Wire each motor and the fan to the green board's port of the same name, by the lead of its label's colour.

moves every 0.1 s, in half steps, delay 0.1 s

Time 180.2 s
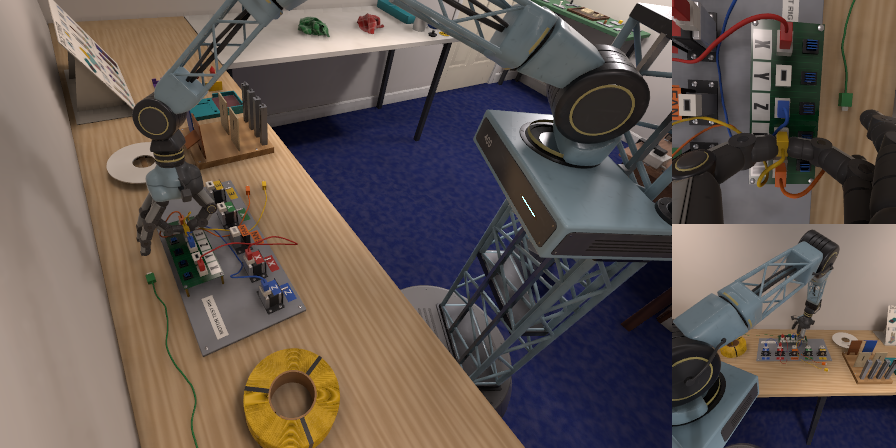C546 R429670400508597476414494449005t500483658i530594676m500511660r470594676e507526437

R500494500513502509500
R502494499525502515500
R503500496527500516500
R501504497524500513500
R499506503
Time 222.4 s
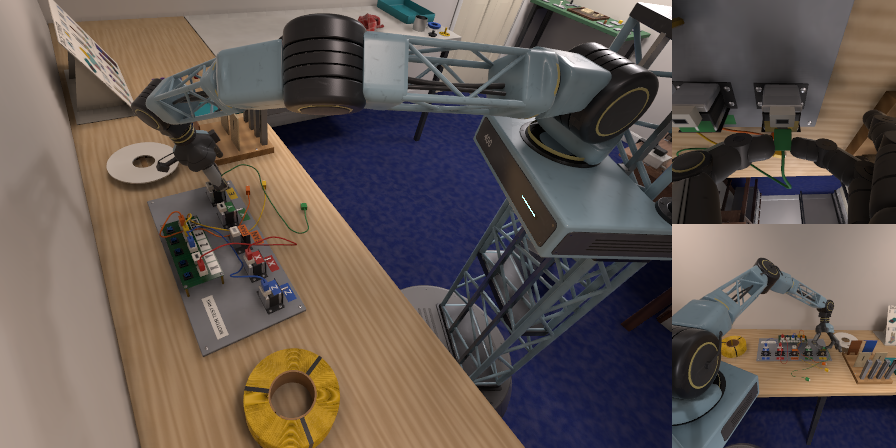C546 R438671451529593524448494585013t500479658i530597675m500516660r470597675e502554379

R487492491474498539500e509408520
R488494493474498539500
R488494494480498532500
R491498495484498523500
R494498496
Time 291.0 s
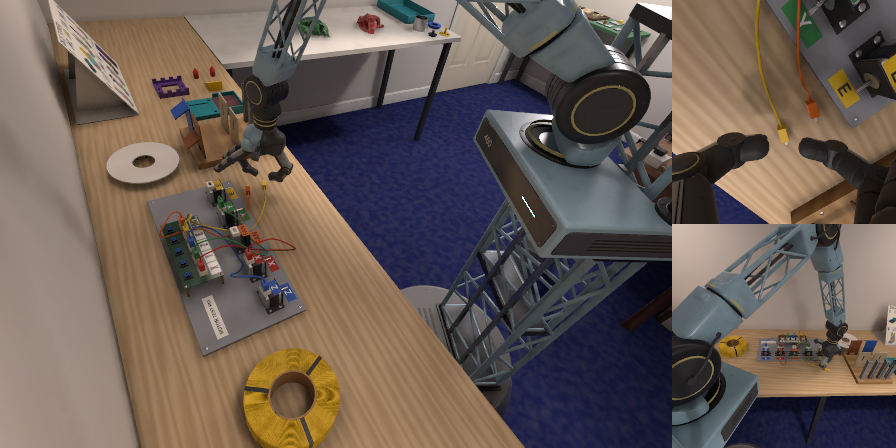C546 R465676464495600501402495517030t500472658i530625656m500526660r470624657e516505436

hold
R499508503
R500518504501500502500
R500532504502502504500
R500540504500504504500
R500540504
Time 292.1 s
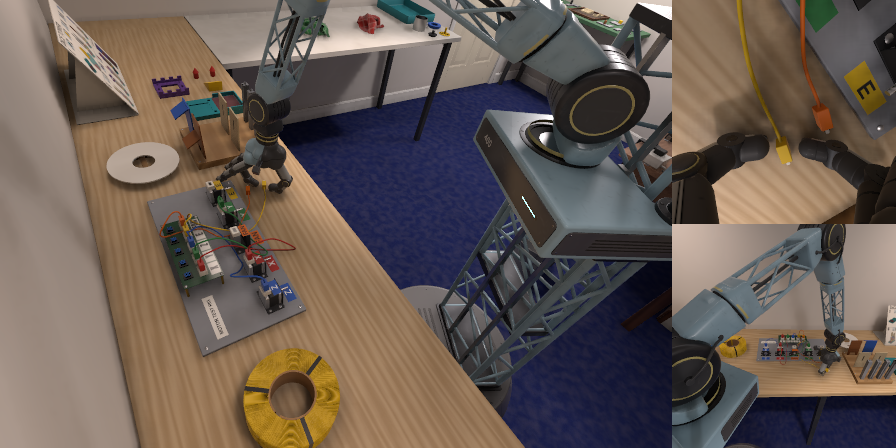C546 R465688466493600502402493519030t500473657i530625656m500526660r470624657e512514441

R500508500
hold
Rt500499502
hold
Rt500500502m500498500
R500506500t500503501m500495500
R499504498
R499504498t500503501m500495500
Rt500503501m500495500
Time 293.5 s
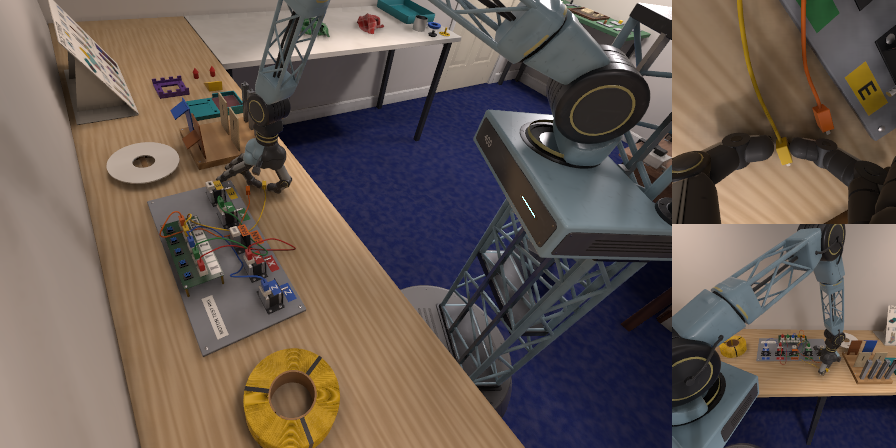C546 R465688466493600502402493519014t500478657i530625656m500515660r470624657e512514440

Rt500500501m500498500
Rt500501500i500498502m500498498r500499501
Rt500502499i500493506m500495496r500494505
Rt500503498m500493495r500493506
Rt500503499i500492506m500494497r500492506
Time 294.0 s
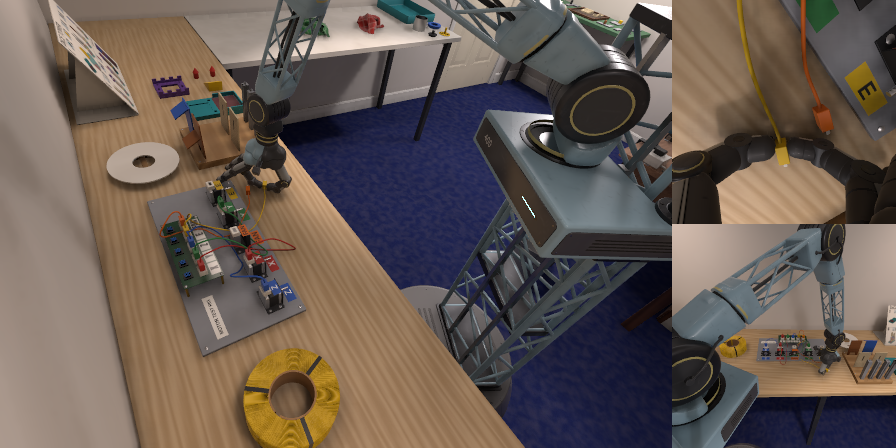C546 R465688466493600502402493519010t500479657i530623658m500513660r470623658e512514440

Rt500504499i500492506m500493497r500492506
Rr500492506
R502502499i500492506r500492505
R502494499t500503500m500494498r500492505
R502482499499498498500i500492506r500492505
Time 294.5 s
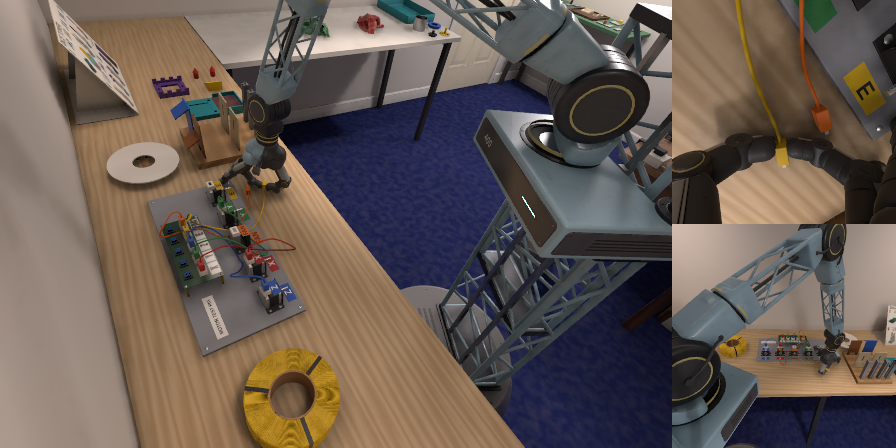C546 R465688466492600502402492519008t500480656i530618662m500512659r470611667e512514441

R498458496496494500500i500492505m500495498r500492505e514468502
R491432491489488501500i500492505r500492505
R483408484482476500500i500492505r500493503
R475396476476466500500i500492505r500496502
R461392465469458499500i500492505
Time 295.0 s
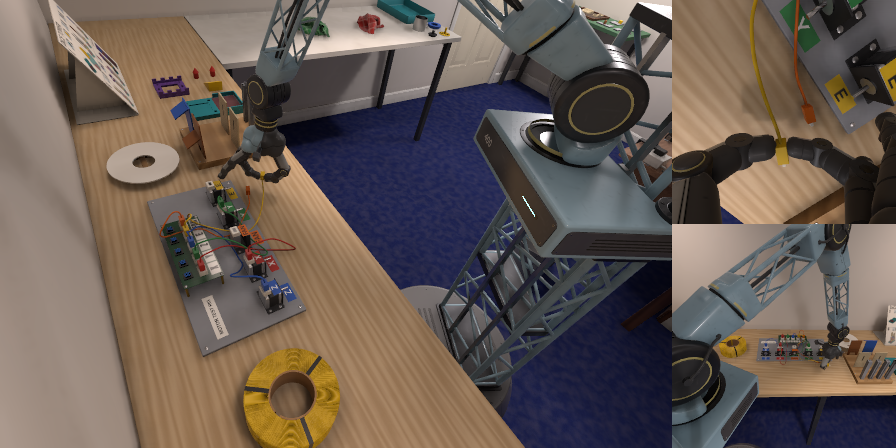C546 R463675463492599494401492510008t500480657i530606670m500512660r470599675e518504445

R453398456465456497500
R440420442463454493500
R430444431464454490500t500502499i500500499r500501499
R426480429468458489500i500501499e457582507
R428508432471462490500i500501499r500502499e440606491
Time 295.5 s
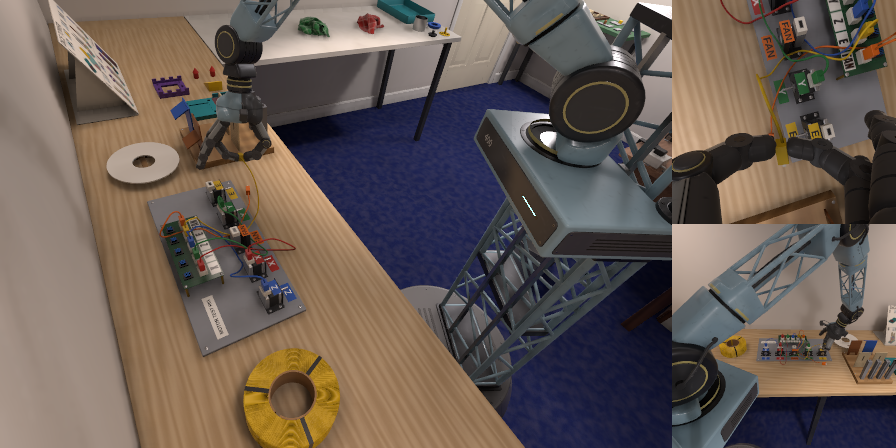C546 R450652450503594466404493473008t500480657i530599675m500512660r470598675e524502455

R441538441475466490500m500496498e438624490
R457558456478472491500e447628496
R477566475486482493500
R490558487492492497500
R499540494
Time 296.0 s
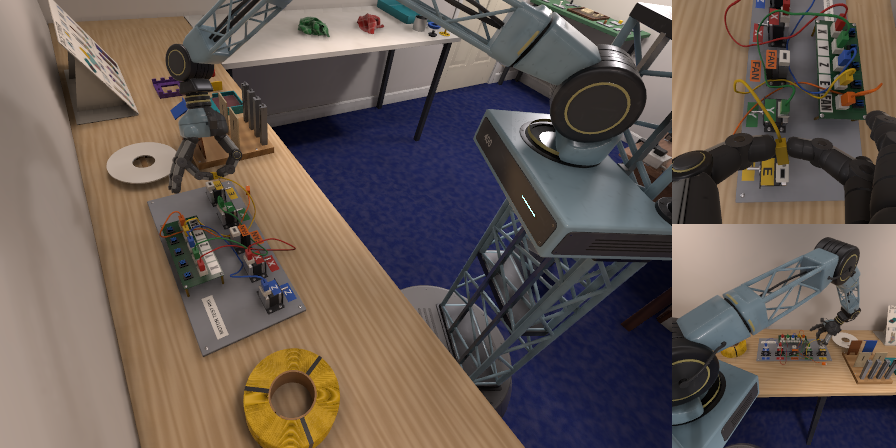C546 R438661437523584451414494449008t500480657i530600674m500512660r470600674e511530454

R502526499
R501514502
R500506500
hold
hold
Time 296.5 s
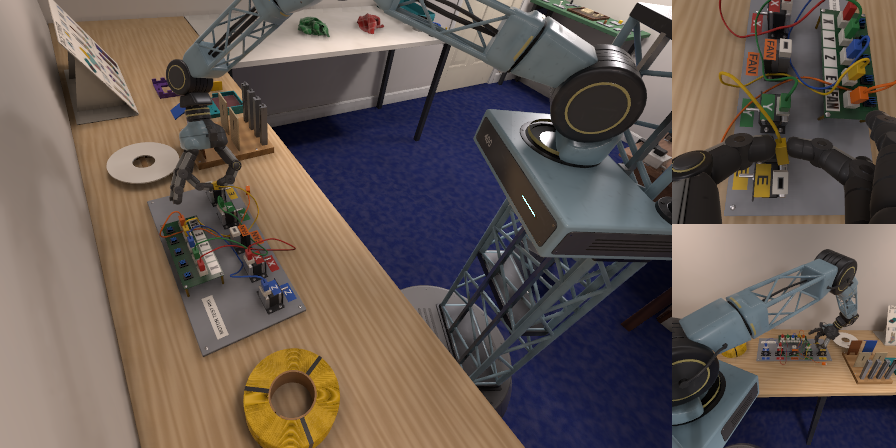C546 R437668437523584450415493448008t500480657i530600674m500512660r470600674e509536454

hold
R500494500
R500488500
Rt500503499i500499501m500495498r500499500
R503500501
R503514501i500498501r500498501
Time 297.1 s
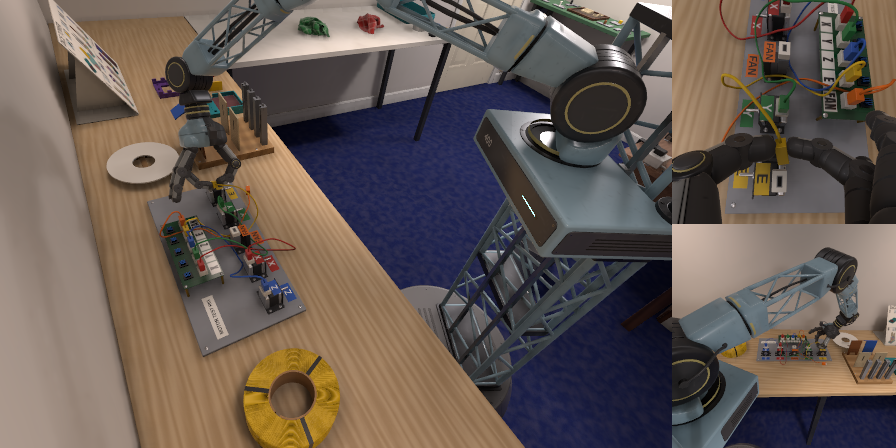C546 R437666437523584451415493449008t500480657i530600674m500512660r470599674e509535454

R504524503
R500526504
R496522506503498501500t500504499m500494497
R494510510512500506500
R494502510520502510500
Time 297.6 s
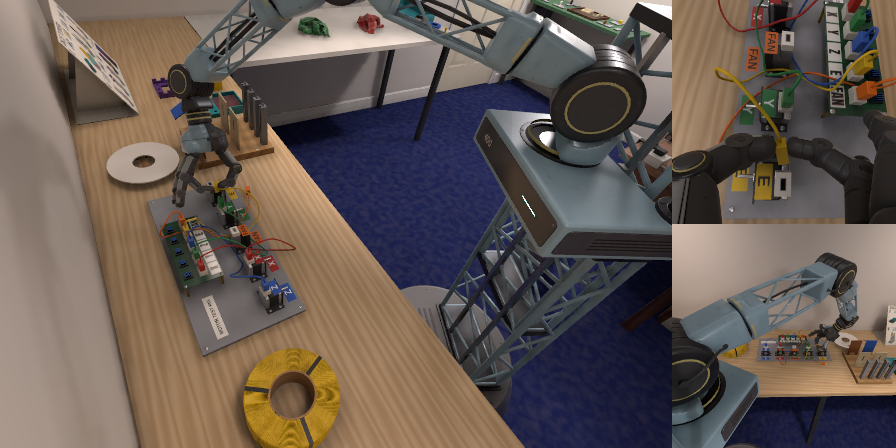C546 R437671438523584451415493448008t500480657i530597675m500512661r470597675e509539454

R494494510531502519500
R494492510541502525500
R493490512549502528500
R493490512549504528500
R492492511542502524500
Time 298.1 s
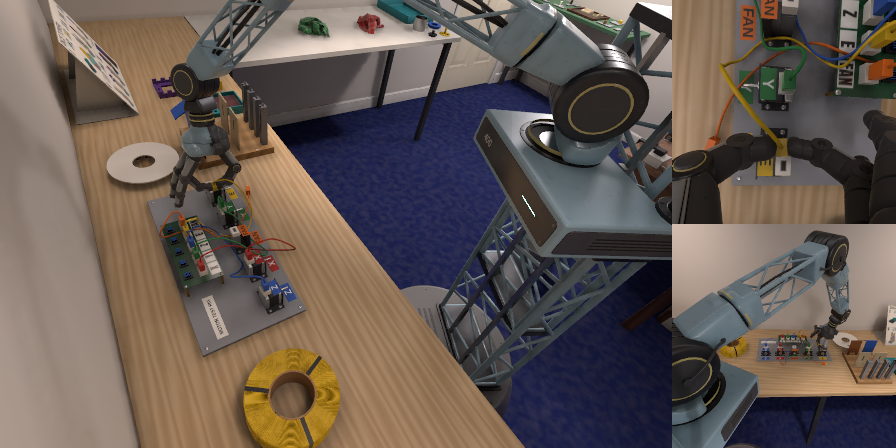C546 R435671441508597477415494448007t500481658i530597675m500512661r470597675e510521442

R494496510531500519500
R496498506518500509500
hold
R499500498
hold
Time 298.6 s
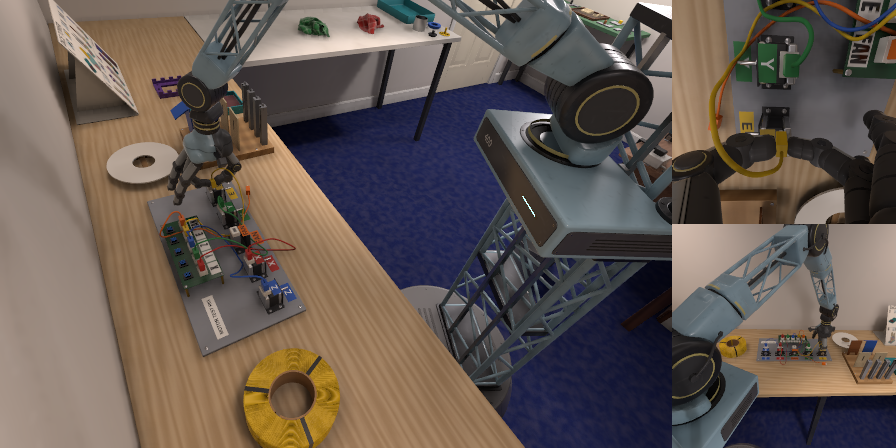C546 R434670444495600499415495448007t500481658i530597675m500512660r470597675e510512427

hold
hold
hold
hold
hold
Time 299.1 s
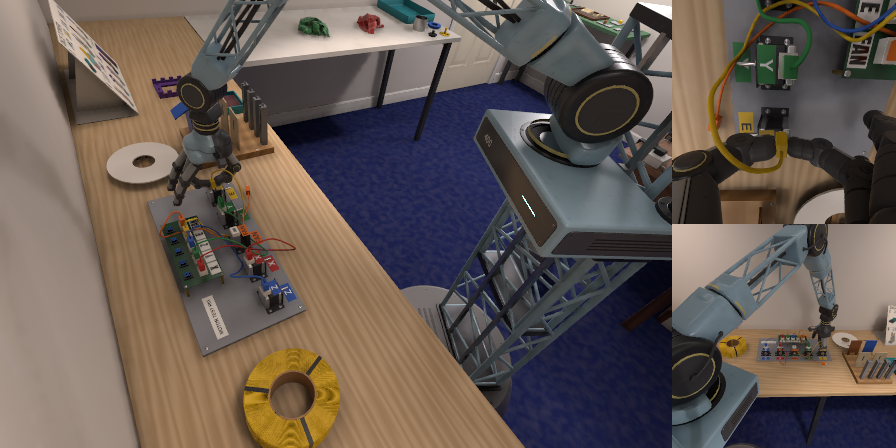C546 R434670443495600500415495448007t500481658i530597675m500512660r470597675e510512427

hold
hold
hold
hold
hold
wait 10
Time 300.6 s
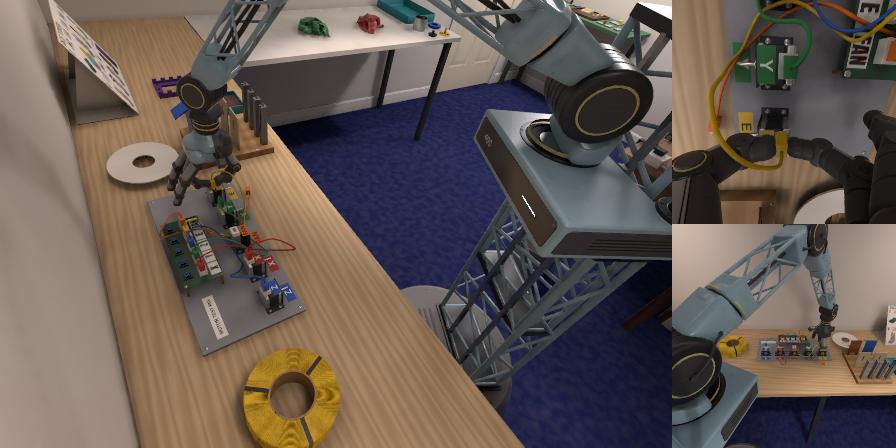C546 R434670443495600500415495448007t500481658i530597675m500512660r470597675e510512427

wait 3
R500496500t500504498m500493497
R500492500t500505497i500499500m500491496r500499500
R498490501501500502500i500498501r500498501
R495490504503500501500t500506497
R491492509504500503500i500498501
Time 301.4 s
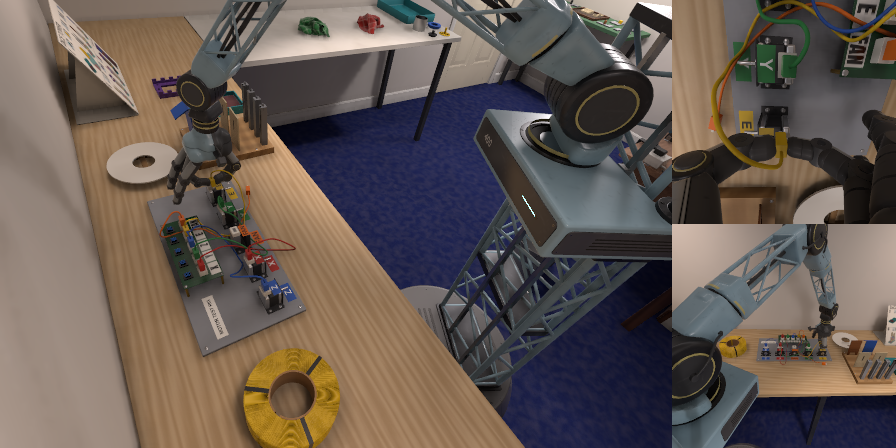C546 R433669443494600500415495448007t500481657i530596676m500511660r470596676e510511426

R488494512504500505500r500499500
R490498511504500505500
R493500508504500503500
hold
R499500503
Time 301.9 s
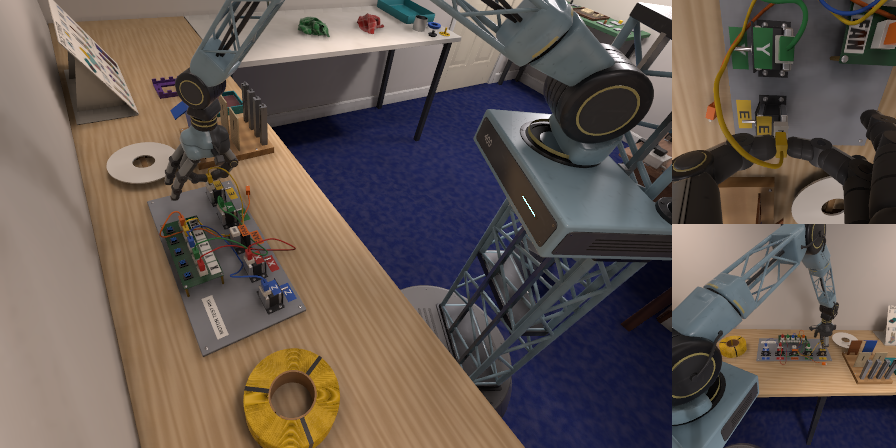C546 R431668446492600503415495448007t500481658i530595676m500511660r470595676e510511425

hold
hold
hold
hold
hold
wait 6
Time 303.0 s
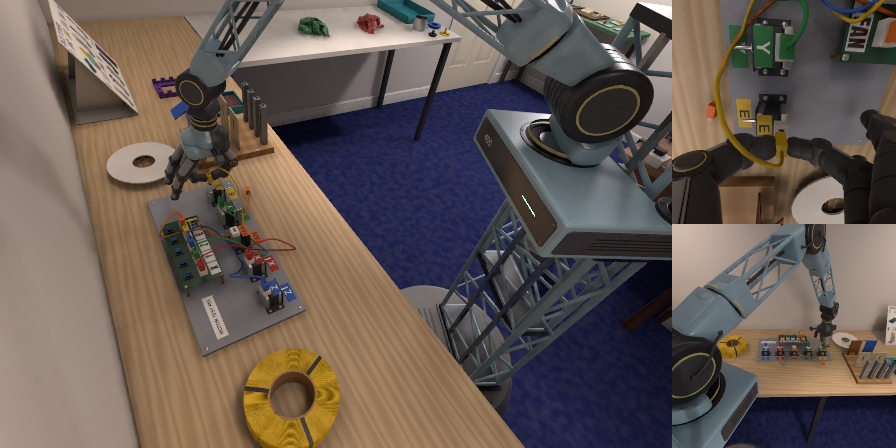C546 R431668446492600503415495448007t500481658i530595676m500511660r470595676e510511425

hold
R500502500506500504500t500510495i500503498m500485492r500503499
R499506498511500508500t500515491i500504498m500477486r500504499
R500506496508500507500t500517490i500502499m500475484r500502499
R502506499i500499501r500499501
Rr500497501
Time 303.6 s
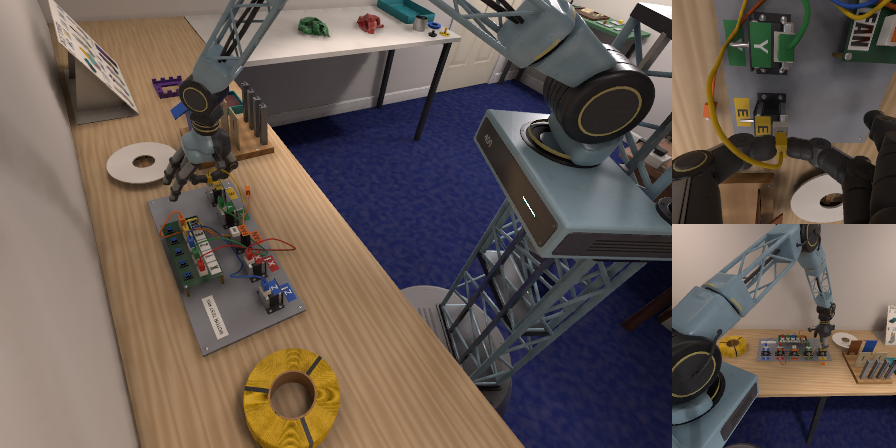C546 R431669446488599508415494448005t500482658i530598675m500510660r470598675e510511421

R500504500i500498501
Ri500498501r500498501
hold
hold
hold
hold
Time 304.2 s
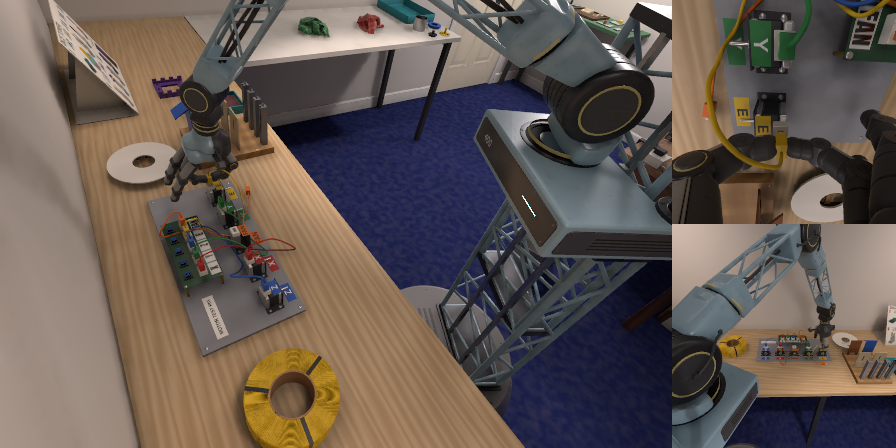C546 R431669446488599508415494448005t500482658i530595676m500510660r470595676e510511421

R500506500497500499500t500519488m500473482
R500510500496500497500
R500514500
R502520499
R502524499
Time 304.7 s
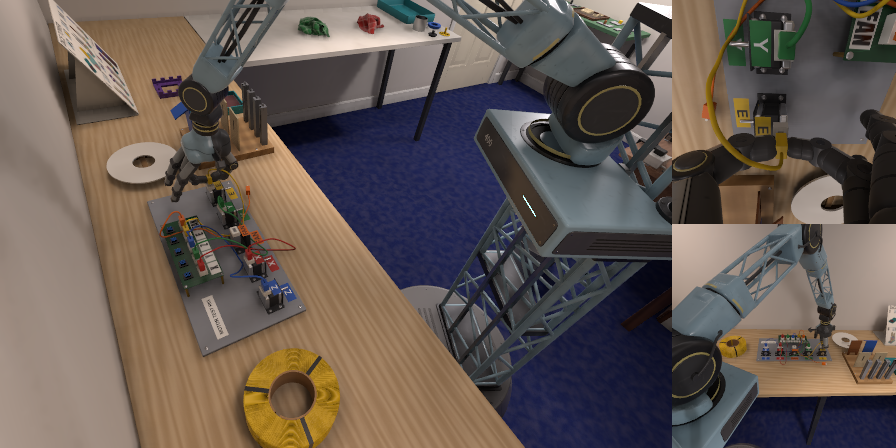C546 R431670446488599507415494448005t500482657i530595676m500510659r470595676e510512422

R502528499
R502528499t500518490m500472481
R502524499
hold
R502518499
R502512499
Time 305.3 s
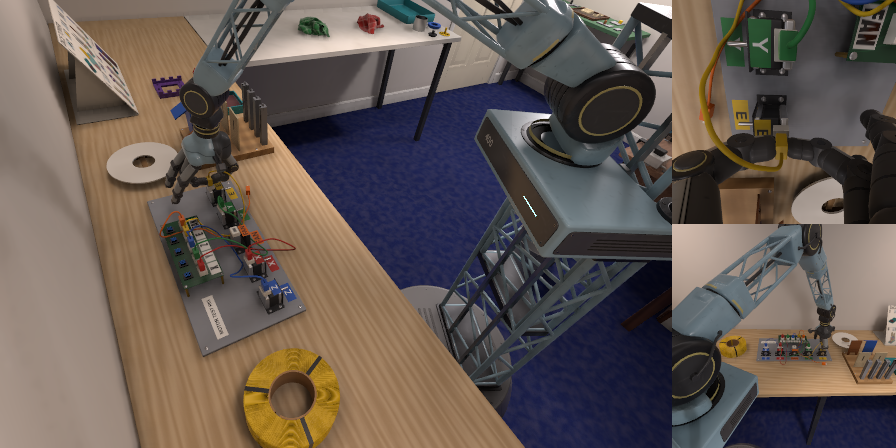C546 R431671446488599507415494448005t500482657i530595676m500511659r470595676e509513422

R502506499
R502504499
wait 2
R500502500t500510495m500484492
R500500500t500500499m500499500
Rt500499500m500500501
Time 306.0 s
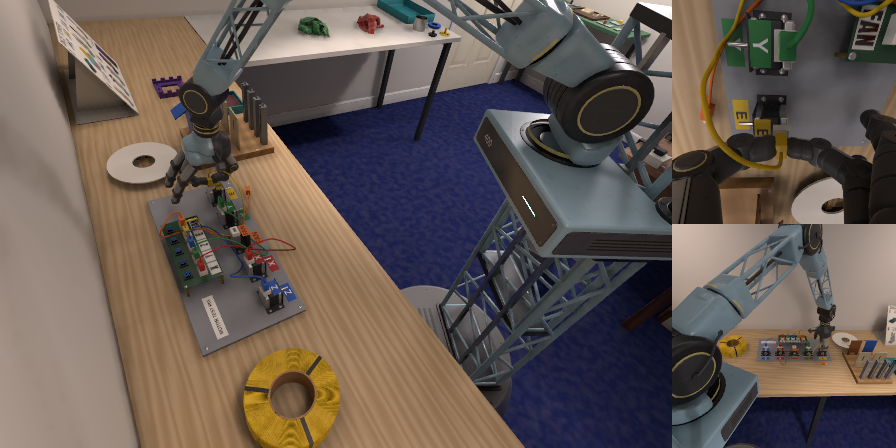C546 R431671446488599507415494448007t500480658i530595676m500511660r470595676e509513422

Rm500501500
Rt500500499
R501500502t500499499m500501499
R500496500t500495499i500502499m500504499r500502499
R500490500t500491500i500516492m500512500r500515492
R500478500t500490501i500519489m500515500r500520488
R500468500499500498500t500494501i500518489m500510501r500520487
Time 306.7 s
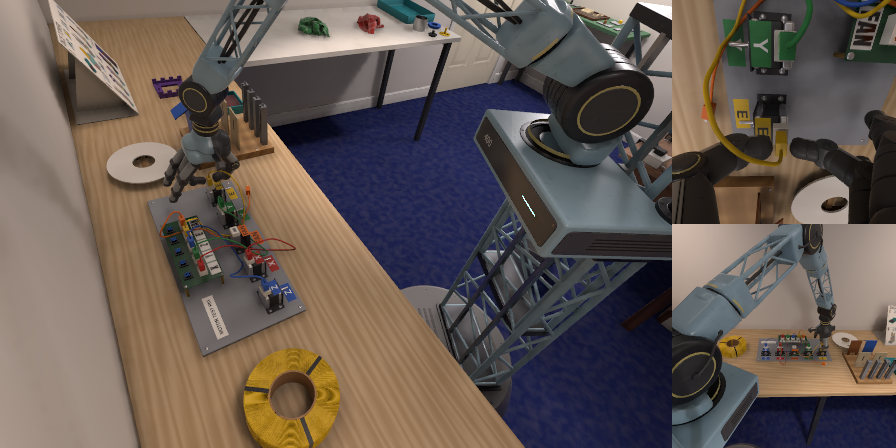C546 R431670446489599507415494448021t500474657i530604673m500519659r470603673e510512422

R500456500496500495500t500499501i500512491r500516489
R500446500494500492500i500512491r500511492
R499436503494500487500i500509493r500507494
R500434500493500486500t500501500
R500448500494500487500i500502498
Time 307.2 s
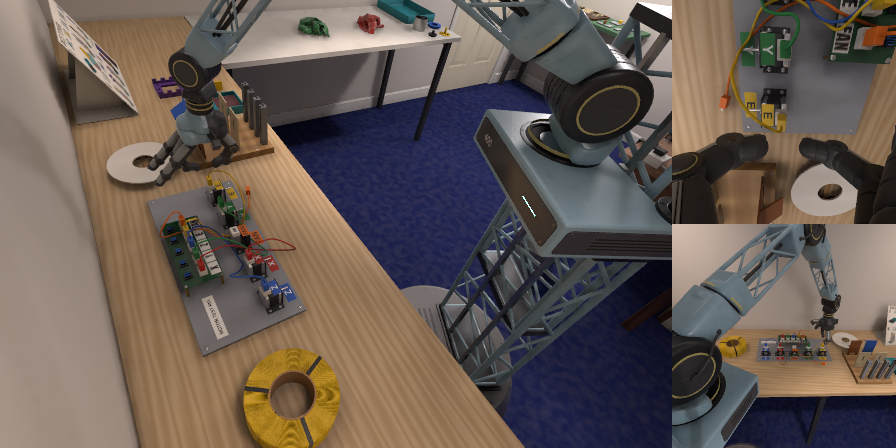C546 R431656446495600503415497448031t500471658i530624658m500526660r470623659e513505424

R500464500496500491500i500501499
R500484500i500502498r500503497
Ri500503497r500503497
R500500500r500503497
R500500500r500503497
R503500501498502501500t500502500i500503498m500498500r500506494
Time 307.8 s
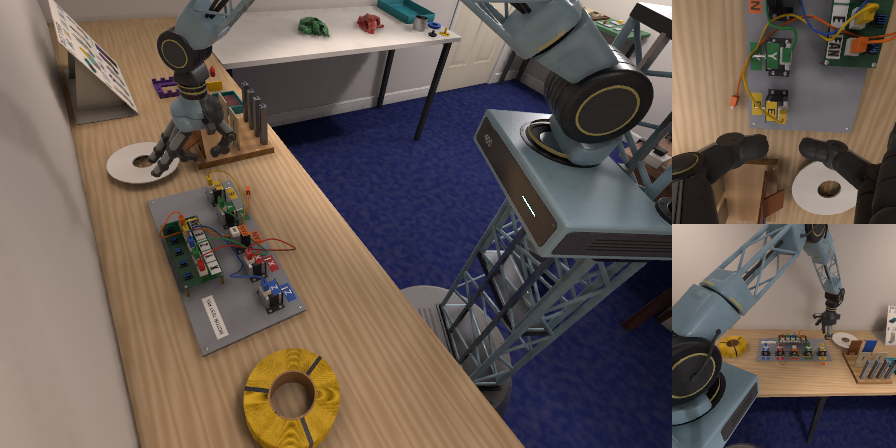C546 R431650446500600500415500448031t500472658i530622659m500526660r470618663e514503426

R517502508499510503500m500498499e505490497
R534506520499522503500t500506498i500499500m500489496r500505496
R556514529498540505500t500502500i500501499m500498500r500507494
R572524539496554506500t500503498i500499501m500494498r500504496
R576542539497562508500t500508497i500495504m500489496r500499501
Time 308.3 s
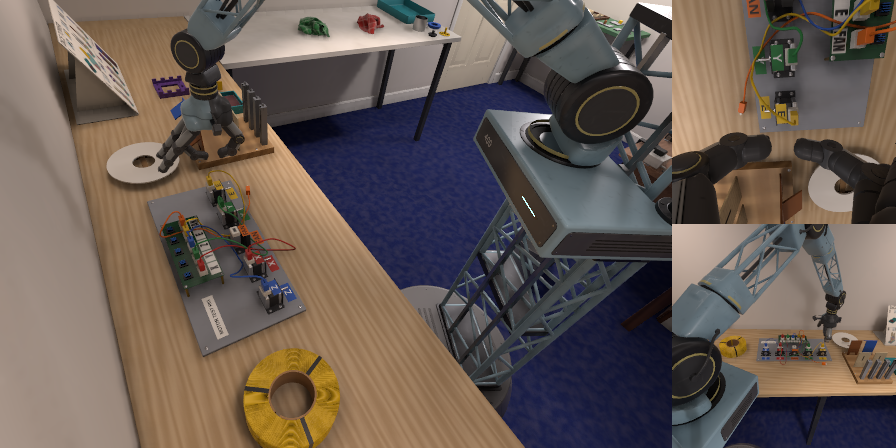C546 R437651449498600499408498462021t500475657i530623658m500520658r470621660e517499426

R566556533499562507500t500500501i500501499m500502502r500502498
R552572526501558506500
R539582521501552506500t500496502
R527582514500538504500m500504501r500503497
R515572508502524504500
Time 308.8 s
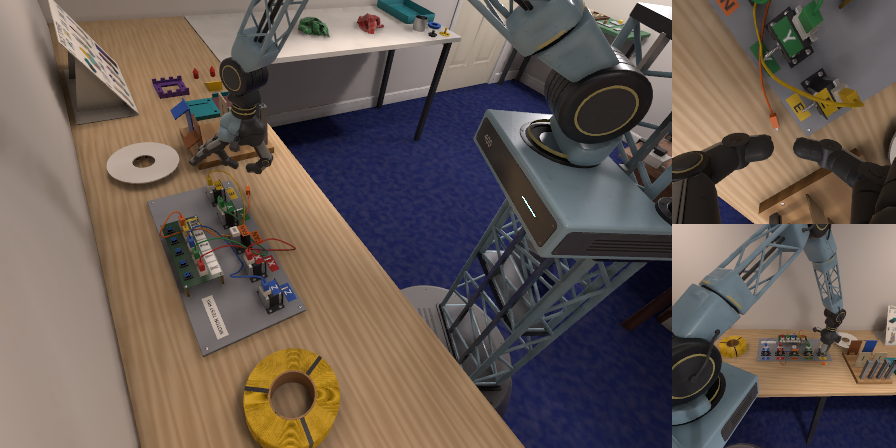C546 R453667457491600501401491514021t500476658i530624657m500521660r470622659e516501429

R506550504
R501530502501504502500
R500512500500500500500
hold
hold
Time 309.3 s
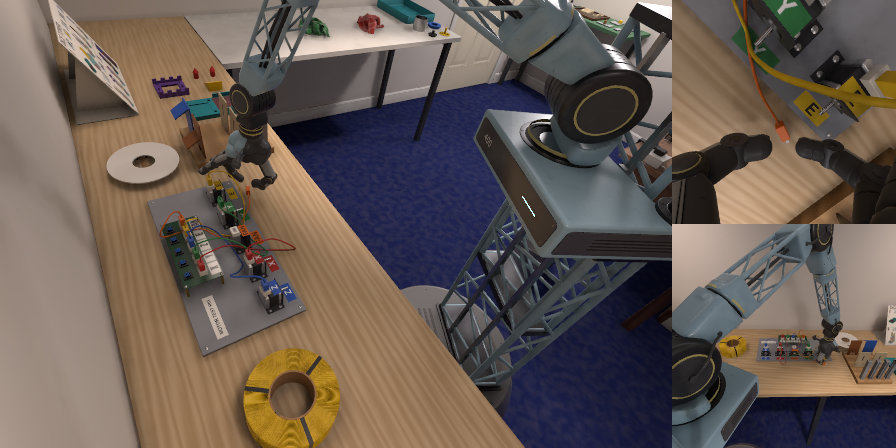C546 R455679459490599503404490526023t500475658i530624657m500522660r470623659e512509431

hold
R500500500
hold
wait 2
R500508500
R500518500
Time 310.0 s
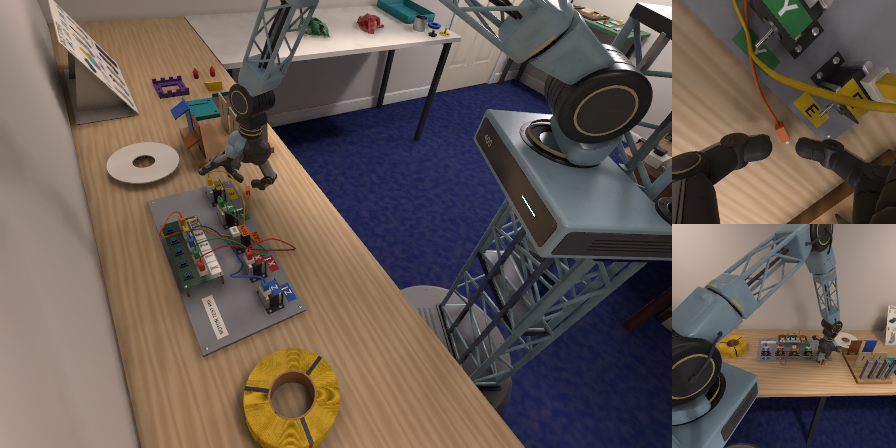C546 R455679458490599503404490525023t500475658i530624657m500522660r470623659e512509430

R500528500
R500534500
R499530498
R499524498
R500516500
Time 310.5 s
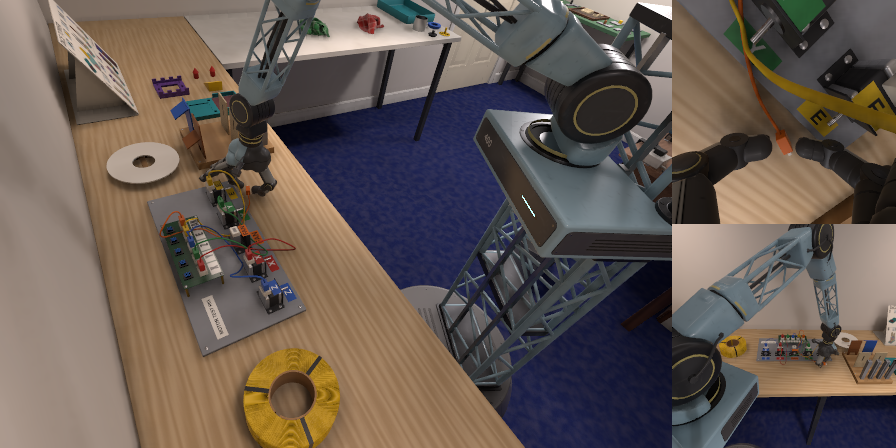C546 R455686458490599503404490525023t500475658i530624657m500522660r470623659e510514432

R500510500
R500504500
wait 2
Rt500504501m500496500r500502498
R501502502t500506501m500495500
Rm500495500
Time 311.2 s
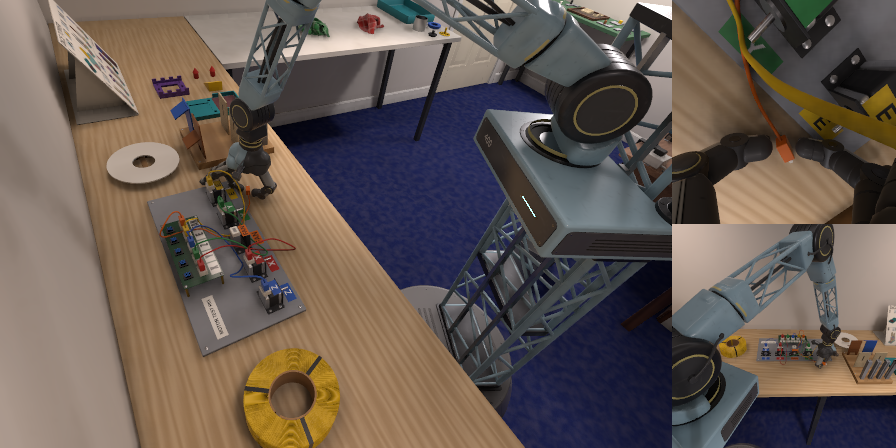C546 R455688458490599503404490525022t500476657i530624657m500522660r470622659e509516432

Rm500495500
Rt500503500m500495500
Rm500495500
Rt500499500m500499499
Rt500500499i500497503m500497497r500501499
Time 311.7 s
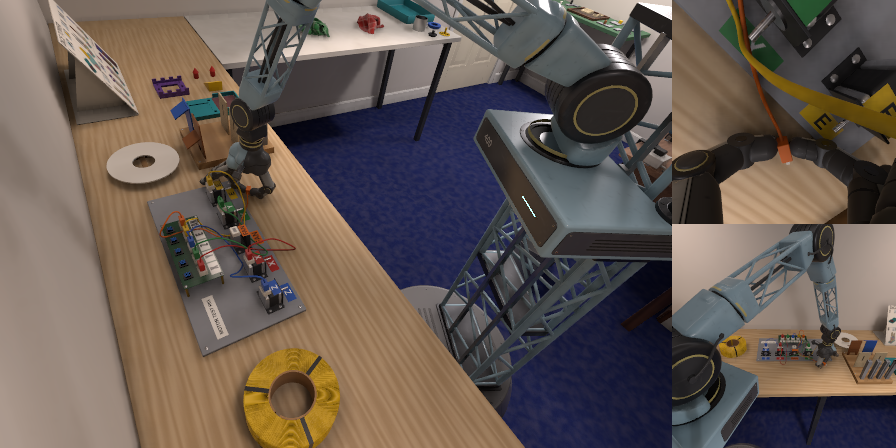C546 R455688458490599503404490525010t500482658i530624657m500515661r470621660e509516432

Rt500502498i500493506m500494496r500497502
Rm500493496r500493505
Rt500504499i500492506r500492506
Ri500492506m500494498r500495504
Ri500492506r500498501
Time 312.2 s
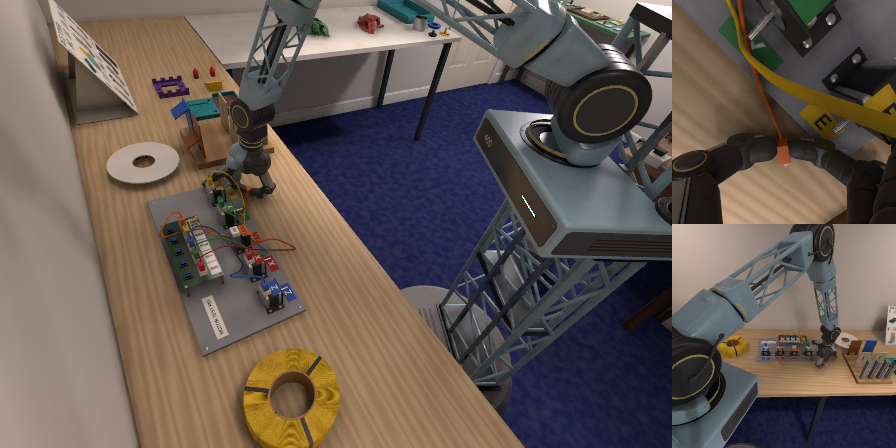C546 R455688458490599503404490525008t500482657i530617663m500514659r470611668e509516432

Ri500492505
Rt500504498i500492505m500493497
Ri500492505r500496502
Ri500492505r500494504
Ri500492505r500493504
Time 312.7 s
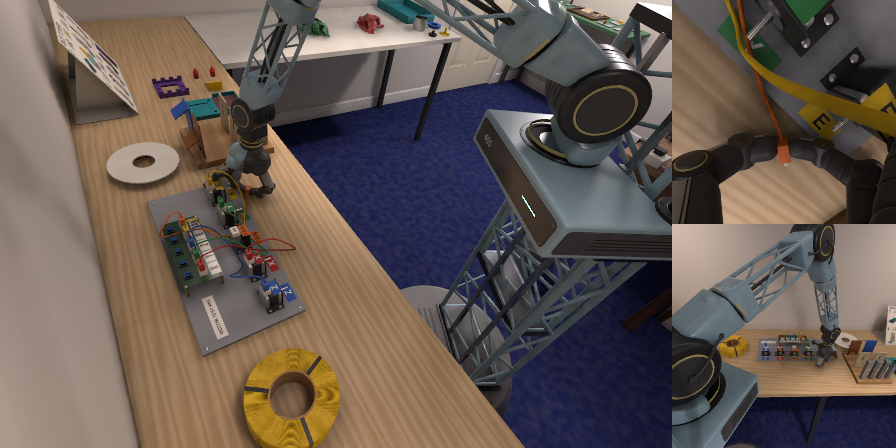C546 R454688458489599503404489525008t500482657i530613666m500513659r470608670e509516433

hold
hold
R502492499t500504499i500492505m500494498r500498501
R506480499499502498500t500503499i500492505r500497501
R514456498496510500500i500492505m500495498
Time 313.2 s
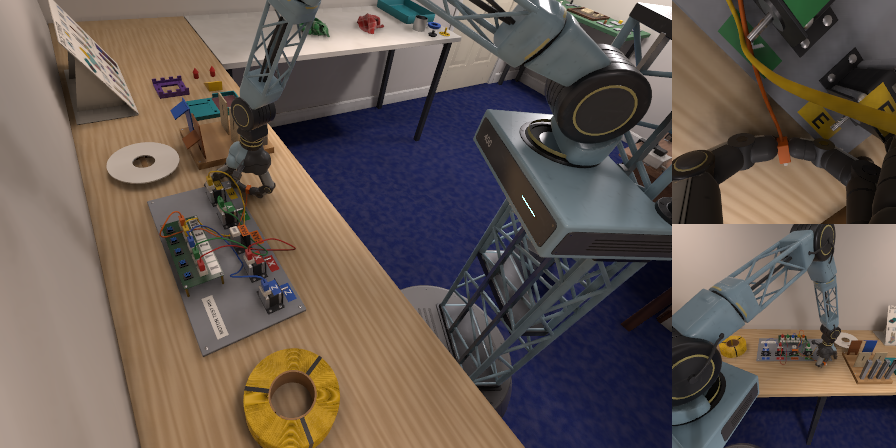C546 R455687458489599503404489525008t500482657i530608669m500514660r470601674e510516433

R524438495491522500500i500492505r500497501
R537430485486538504500i500491504r500497501
R549436472483554506500i500494503r500498501
R552448464484562508500
R547460460485566510500i500501500r500501499
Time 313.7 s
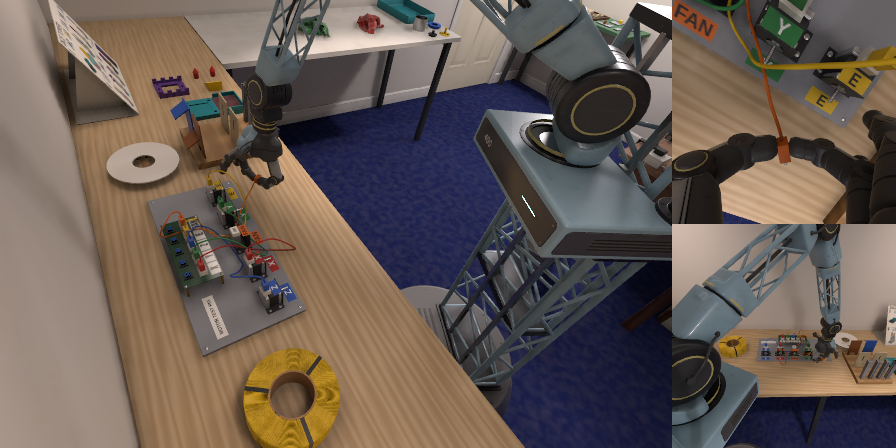C546 R463671454485599497418489556008t500482657i530597675m500514660r470596676e518500436

R539470453486568509500
R532474451489568510500i500502499r500502499
R523478451492568511500r500502499
R517480452494568510500m500496498r500502499
R510482451494568512500e520492537
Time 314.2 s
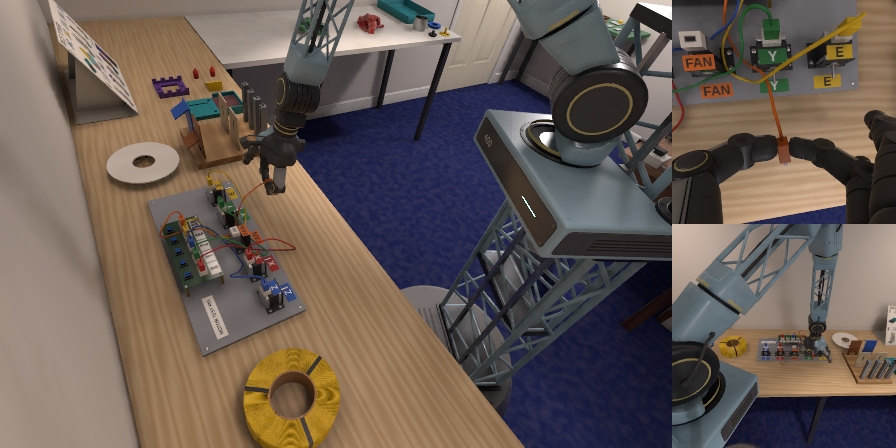C546 R472664442474597500467491594008t500482657i530599675m500514660r470598674e528489442

R502484448497568512500e512502539
R494486450499568512500e500510518
R482488449500566513500e486514489
R468492447502566514500e472520465
R456494450505566515500e463526445
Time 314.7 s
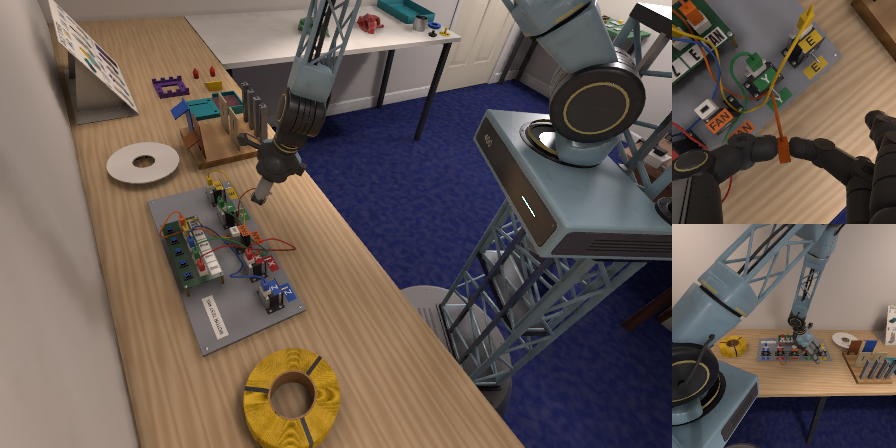C546 R469660428468593519534492594008t500482657i530599674m500514660r470599674e528490444

R444496451508566516500e456536435
R434498454512566516500e453544429
R430506456514560516500
R432516459513552514500
R451528472511536508500
